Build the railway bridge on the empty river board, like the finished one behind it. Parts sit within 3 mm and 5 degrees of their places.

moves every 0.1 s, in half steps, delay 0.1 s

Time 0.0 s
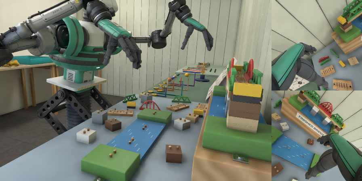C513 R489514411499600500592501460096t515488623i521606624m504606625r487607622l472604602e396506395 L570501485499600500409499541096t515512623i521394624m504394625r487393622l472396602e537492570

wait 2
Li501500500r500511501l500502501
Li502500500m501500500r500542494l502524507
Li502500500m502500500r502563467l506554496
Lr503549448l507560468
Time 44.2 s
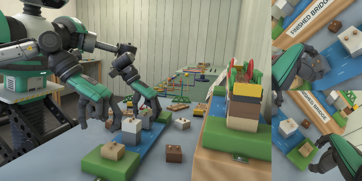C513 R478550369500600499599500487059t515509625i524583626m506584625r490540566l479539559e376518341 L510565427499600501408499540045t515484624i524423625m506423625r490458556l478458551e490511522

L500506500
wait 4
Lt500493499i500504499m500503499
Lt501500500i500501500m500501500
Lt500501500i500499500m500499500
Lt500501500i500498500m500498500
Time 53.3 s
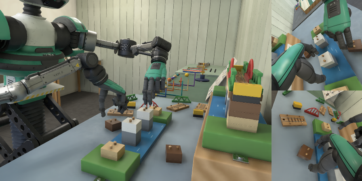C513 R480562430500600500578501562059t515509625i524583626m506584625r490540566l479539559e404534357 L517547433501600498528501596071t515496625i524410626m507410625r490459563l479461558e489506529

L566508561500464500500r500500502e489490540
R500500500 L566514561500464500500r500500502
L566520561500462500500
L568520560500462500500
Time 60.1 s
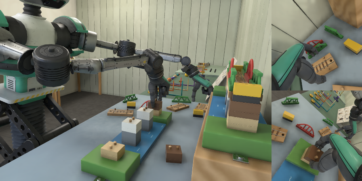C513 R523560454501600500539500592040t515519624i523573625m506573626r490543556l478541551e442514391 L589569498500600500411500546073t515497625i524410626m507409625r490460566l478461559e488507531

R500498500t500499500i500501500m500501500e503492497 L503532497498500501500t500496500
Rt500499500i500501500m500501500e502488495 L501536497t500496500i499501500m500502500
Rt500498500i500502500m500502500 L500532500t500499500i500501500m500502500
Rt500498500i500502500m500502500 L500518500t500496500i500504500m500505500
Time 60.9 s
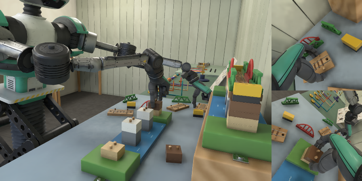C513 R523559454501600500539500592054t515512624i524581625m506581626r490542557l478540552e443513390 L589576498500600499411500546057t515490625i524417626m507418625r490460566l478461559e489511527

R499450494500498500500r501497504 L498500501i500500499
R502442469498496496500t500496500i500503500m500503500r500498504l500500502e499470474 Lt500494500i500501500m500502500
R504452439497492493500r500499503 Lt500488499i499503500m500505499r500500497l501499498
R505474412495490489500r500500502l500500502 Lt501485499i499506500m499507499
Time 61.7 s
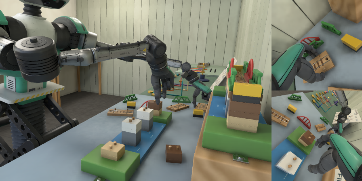C513 R525549430512599497529499596065t515507624i524586625m506587626r490540566l478539559e438510377 L589575497500600499411500546053t515488624i524420625m506420625r490460562l479461556e489510528

R506532395496488486500e473508464 L449448459500498500500
R506532395495488485500 L429452444t500486499i499506500m499507499r500499497l500499498
R505534393495488485500 L422454436500498500500
R507534392498488486500 L418456433r500499498l500499498e485474540
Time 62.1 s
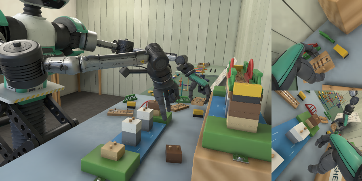C513 R527556408523597496520500598065t515507624i524586625m506587626r490540566l479539560e433512369 L580565490500600499411500545053t515489624i524420625m507421625r490459559l479460554e485505541

R508534398498488486500 L418456433498498501500
R506526419497490488500 L418456433
R502520445497492493500 L418458433499498503500r500499499l500499499
R501508471498496496500 L419462431501498502500
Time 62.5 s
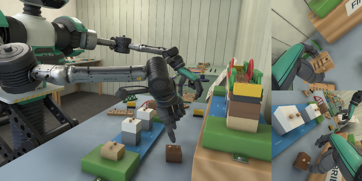C513 R529563387533594497512499599065t515507624i524586625m506587626r490540566l479539560e431514367 L562556476501600499410501544053t515489624i523420626m506420626r490459557l478459552e482501548

L417466430501498502500
L414472429500498500500e508492488
R500500500 L414482429500498500500e513492479
L414492429501498502500e516498471
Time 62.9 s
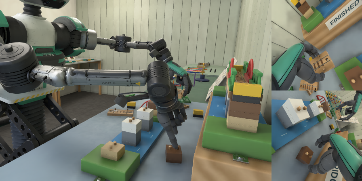C513 R529564383534594497510499599065t515507624i524586625m506587626r490540566l479539560e431513368 L544549461500600500409501542053t515489624i523420626m506420626r490458556l478458551e483499547

L413500427501498502500e519504463
L413502427500498500500e520506456
L417504431500498500500e520508452
L432502445e516506456
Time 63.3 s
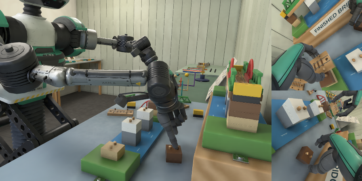C513 R529564383534594497510500599065t515507624i524586625m506587626r490540566l479539560e432514368 L526548446500600500409500541053t515489624i523420626m506420626r490458556l478458551e487500540

L451502463e512504467
L474500481
hold
hold
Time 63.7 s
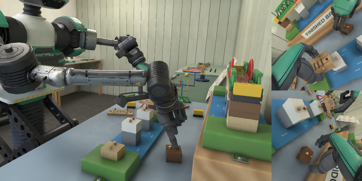C513 R529564383534594497510500599065t515507624i524586625m506587626r490540566l479539560e432514368 L515549437500600500408500540053t515489624i523420626m506420626r490458556l478458551e489501532

L500500500
hold
L497506499499500498500
L497512499497502499500
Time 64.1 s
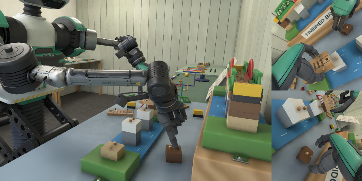C513 R529564383534594497510500599065t515507624i524586625m506587626r490540566l479539560e432514368 L515549437500600500408500540053t515489624i523420626m506420626r490458556l478458551e489501532

L498514501497502499500
L500512500
L500512500
L500512500
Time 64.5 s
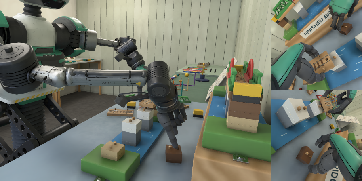C513 R529564383534594497510500599065t515507624i524586625m506587626r490540566l479539560e432514368 L515552437501600499409502541053t515489624i523420626m506420626r490458556l478458551e489502533

L500512500
L500510500
hold
hold
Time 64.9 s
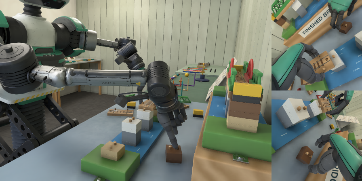C513 R529564383534594497510500599065t515507624i524586625m506587626r490540566l479539560e432514368 L515554437501600499409501541053t515489624i523420626m506420626r490458556l478458551e489503533

R500522500t500503500i500497500m500497500 Lt500489499i500505499m500506498
R502546499t500502500i500498500m500499499 L500500500t500496500i500502500m500502500
R500552500t500507500i500496500m500497499r500500499l500500499 Lt500501500i500499500m500499500
R501540502t500504500i500495500m500496500r500500501l500500501 L498498501t500501500i500499500m500499500
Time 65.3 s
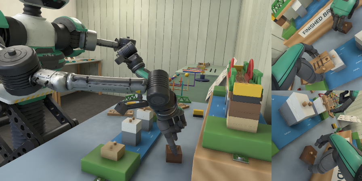C513 R529570383534594497510500599061t515508625i524584625m506585625r490540566l479539559e432515369 L515554437501600499409501541055t515489624i524420626m506420626r490458556l478458551e489503533

R500524500t500504500i500495500m500495500r500500501l500500501 Lt500502500i500498500m500498500
R500510500t500504500i500495500m500495500r500500501 Lt500502500i500497500m500498500
Ri500495500m500495500 L498498501t500505500i500494500m500494500r500501501l500501501
Rt500504500i500495500m500495500r500500499l500500499 L498494501t500507500i500492500m500491500r500501504l500500503
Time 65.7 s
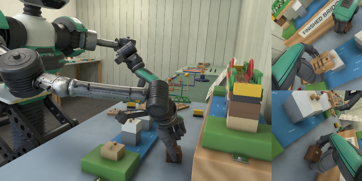C513 R529575383534594497510500599050t515514625i524578625m506579625r490540567l479539560e433517371 L515554437501600499409501541060t515492624i524417626m506417626r490458556l478458551e489503533

Rt500499500i500501500m500495500 L501472502t500505500l501502505
Rt500502500i500499500m501500500 L509450505t500495500i500503500m500503500r500501508l501502507
Rt500508499i500497500m500499500r500500499 L536446521502496499500t500494500i500502500m500504499
Rt501513498i499494499m500497499r500500497l501500497 L568456540502494499500t500490500i500503500m500505499r500500502l500500501e493474525
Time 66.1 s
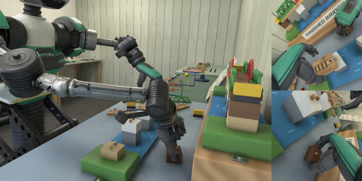C513 R529575383534594497510500599048t515514625i524577625m506577625r490540566l478539559e433517371 L516547438501600499409502541066t515494624i524413626m506413626r490460563l479461558e489501534

Rt501514498i499494499m500494498 L588466551501492502500t500498500i500502500m500502500r500500501l500500501
R501496502t501513498i499492499m500492498r500500497 L596474554501492502500t500497500m500502500
R498480501r500500497l501501498 L597478556500492500500t500493500i500504500m500505500r500500499l500500499
R495460498500504500500l501501498 L597478558500490500500t500501500i500501500m501500500r500500501l501500500
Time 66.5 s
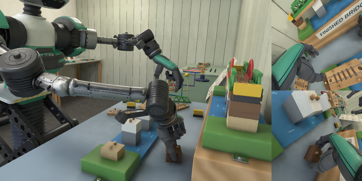C513 R529574383534594497510500599046t515516624i523576625m506577625r490540562l479539556e433517372 L535541448500600500407500536058t515488624i524415626m506416625r490460565l479461559e487497538

R487456495500518500500r500500497l500500498e466496452 L597480556500490500500m500499500
R477464493500530500500t501514498m500494499r500500497l500500498e448502437 L594484555500492500500l500500501
R471474493500536500500 L594496555501492497500
R469478494500538500500r500501498l500501498 L591516554501492497500
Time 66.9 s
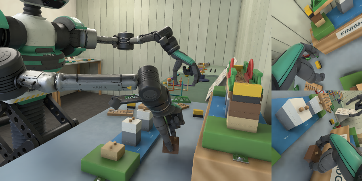C513 R526566382533594491525500597046t515516624i523576625m507576625r490540559l479540553e426516363 L556537460500600500404500530058t515490624i524416626m506416625r491460566l479461560e487496539

R470478496502538499500 L578548544500492500500e506510484
R471478498502538499500 L562578536500494500500e505518482
R470478496503538501500r499501499l500501499 L544598526502496499500
R471478493503538501500 L530602518
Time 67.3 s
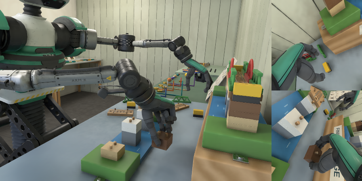C513 R520562380530594482551500586045t515516624i523576625m507576625r490541558l479541552e414517352 L572549469499600500403499525059t515490624i524416626m506416625r491460566l479461560e488499536

R471480493501538502500 L517586510499498498500
R472478495500538500500i500493499r500501499 L511562506499498498500
R472478495500538500500 L505532502
R469480494500540500500 L501512502
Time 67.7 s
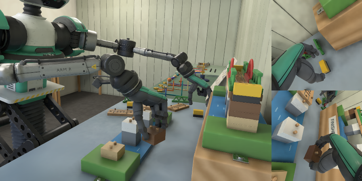C513 R513557379524594475573500568045t515516624i524576625m507576625r490542556l478542551e407514347 L576565472499600500403499523059t515490624i524416626m506416625r491460566l479461560e488505533

R471480493502540499500
R471482493502540499500
R471486493501538502500
R471490493501538502500e493494494
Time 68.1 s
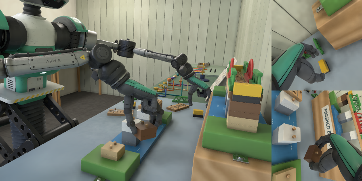C513 R507554377516594470590499544045t515516624i524576625m507576625r490542556l478542551e402513345 L576566472500600500403500523059t515490624i524416626m506416625r491460566l479461560e488506532

R473494492500538500500e494494496
R473496492500540500500
R471496493500540500500
R472498495501538502500
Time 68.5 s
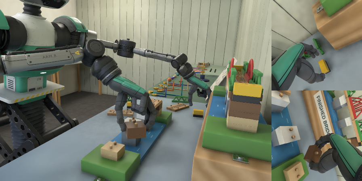C513 R500552375507594467599499517045t515516624i524576625m507576625r490542556l478542551e400512344 L576565472500600500403500523059t515490624i524416626m506416625r491460566l479461560e488506532

R473498492501538502500
R473498492500538500500
R471498493498538501500
R471498493499538503500
